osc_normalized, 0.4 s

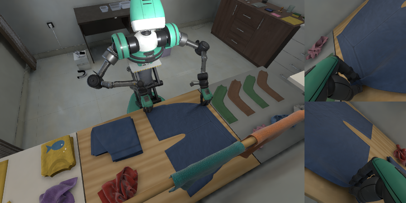R 444 -135 825, 6 1 -100, 100 1 6, 0, tips 14 38 125, 20 53 126, 4 51 125, -12 47 122, -28 49 109. L 553 276 824, 4 -1 -100, -100 -1 -4, 1, tips 16 -37 125, 22 -54 127, 6 -53 126, -12 -47 122, -27 -49 110. Base. Camera 1015 -365 1738, -55 24 -80, 39 92 1

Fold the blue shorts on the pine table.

[-0.020, 0.002, 0.151, -0.003, -0.023, 0.000, 1.00, 0.000, 0.000, 0.000, 0.000, 0.000, 0.000, 0.000, 0.000, 0.000, 0.000, 0.000, 0.000, 0.000, 0.000, 0.000, -0.031, -0.001, 0.123, -0.002, -0.039, 0.000, 1.00, 0.000, 0.000, 0.000, 0.000, 0.000, 0.000, 0.000, 0.000, 0.000, 0.000, 0.000, 0.000, 0.000, 0.000, 0.000, 0.000, 0.000, 0.000]
